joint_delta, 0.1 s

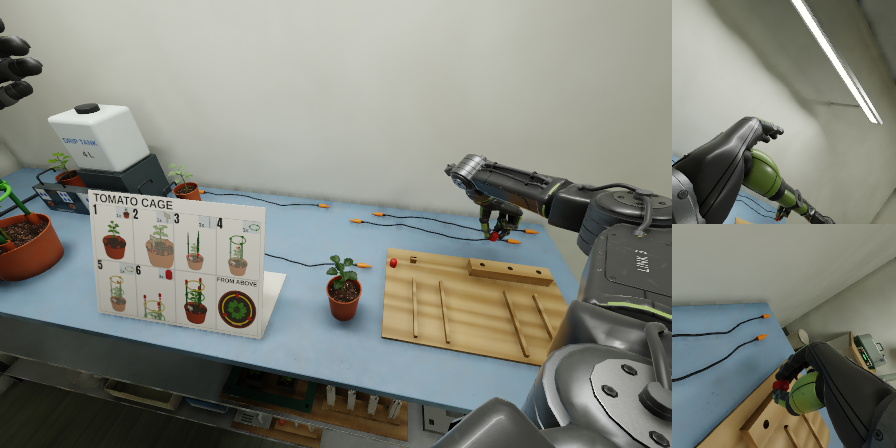R joints 79 75 -93 68 54 -95 98, 360 -688 928, -22 -1 -98, -29 -95 8, 13, tips 15 33 124, 21 59 126, 3 62 128, -10 41 66, -21 39 60. L joints 53 17 1 116 92 -66 66, 400 74 1380, -33 -94 7, -90 29 -34, 96, tips 15 12 123, 21 -106 124, 4 -106 125, -13 -107 122, -28 -104 102. Torso joints 443. Base. Head -30 40. Camera 96 -45 1422, 66 -38 -64, -50 -87 0

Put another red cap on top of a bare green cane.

R552482484539485479467487t500506498i500498499m500497499l499500499 L499500500501500500500500
